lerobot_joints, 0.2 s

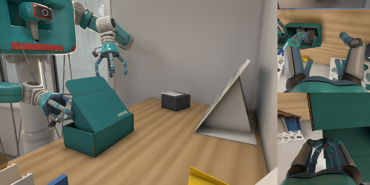R joints 13 21 -71 97 -60 -71 55, 407 -108 892, 97 -1 -24, 19 65 74, 1, tips 0 -7 123, 8 0 123, 0 8 123, -7 0 122. L joints 45 43 -56 124 53 -89 30, 379 137 998, 21 -17 -96, -65 71 -27, 103, tips 0 58 123, 58 0 123, 0 -58 123, -58 0 123. Torso joints 591. Base. Camera 829 -439 1057, -48 86 -20, 88 48 -2
{"right_j1.pos": 13.2, "right_j2.pos": 21.5, "right_j3.pos": -71.3, "right_j4.pos": 96.6, "right_j5.pos": -59.7, "right_j6.pos": -71.5, "right_j7.pos": 55.3, "right_grip.pos": 1, "right_thumb_x.pos": 0.0, "right_thumb_y.pos": -6.5, "right_thumb_z.pos": 122.8, "right_index_x.pos": 7.9, "right_index_y.pos": 0.0, "right_index_z.pos": 123.2, "right_middle_x.pos": 0.0, "right_middle_y.pos": 8.1, "right_middle_z.pos": 122.9, "right_ring_x.pos": -7.4, "right_ring_y.pos": 0.0, "right_ring_z.pos": 122.4, "left_j1.pos": 44.8, "left_j2.pos": 43.1, "left_j3.pos": -55.9, "left_j4.pos": 123.5, "left_j5.pos": 52.7, "left_j6.pos": -89.0, "left_j7.pos": 30.5, "left_grip.pos": 81, "left_thumb_x.pos": 0.0, "left_thumb_y.pos": 58.4, "left_thumb_z.pos": 123.1, "left_index_x.pos": 57.9, "left_index_y.pos": 0.0, "left_index_z.pos": 123.1, "left_middle_x.pos": 0.0, "left_middle_y.pos": -57.7, "left_middle_z.pos": 123.0, "left_ring_x.pos": -57.8, "left_ring_y.pos": 0.0, "left_ring_z.pos": 123.2, "t1.pos": 591.0, "forward.pos": 0.0, "left.pos": 0.0, "turn_left.pos": 0.0}

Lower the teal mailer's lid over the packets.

{"right_j1.pos": 13.2, "right_j2.pos": 21.4, "right_j3.pos": -71.2, "right_j4.pos": 96.5, "right_j5.pos": -59.4, "right_j6.pos": -71.4, "right_j7.pos": 55.3, "right_grip.pos": 0, "right_thumb_x.pos": 0.0, "right_thumb_y.pos": 10.0, "right_thumb_z.pos": 112.2, "right_index_x.pos": -17.1, "right_index_y.pos": -2.0, "right_index_z.pos": 104.2, "right_middle_x.pos": -1.0, "right_middle_y.pos": -13.5, "right_middle_z.pos": 108.7, "right_ring_x.pos": 15.5, "right_ring_y.pos": -2.0, "right_ring_z.pos": 106.4, "left_j1.pos": 49.3, "left_j2.pos": 38.6, "left_j3.pos": -56.1, "left_j4.pos": 119.2, "left_j5.pos": 58.2, "left_j6.pos": -94.5, "left_j7.pos": 31.7, "left_grip.pos": 91, "left_thumb_x.pos": 0.0, "left_thumb_y.pos": 63.7, "left_thumb_z.pos": 123.0, "left_index_x.pos": 63.7, "left_index_y.pos": 0.0, "left_index_z.pos": 123.1, "left_middle_x.pos": 0.0, "left_middle_y.pos": -64.1, "left_middle_z.pos": 122.9, "left_ring_x.pos": -64.1, "left_ring_y.pos": 0.0, "left_ring_z.pos": 123.1, "t1.pos": 591.0, "forward.pos": -0.1, "left.pos": 0.0, "turn_left.pos": 0.0}
